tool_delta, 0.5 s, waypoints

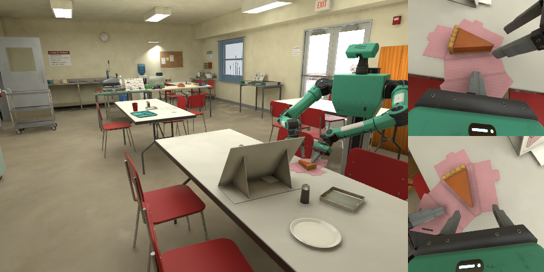R 578 594 1561, 5 90 -43, -99 0 -11, 78. L 685 627 1553, -63 71 -29, -43 -1 90, 0. Base. Camera 1394, -1 27 96, 100 2 0

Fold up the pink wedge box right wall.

R501513503502477497500 L494499506500498500501 B500500500
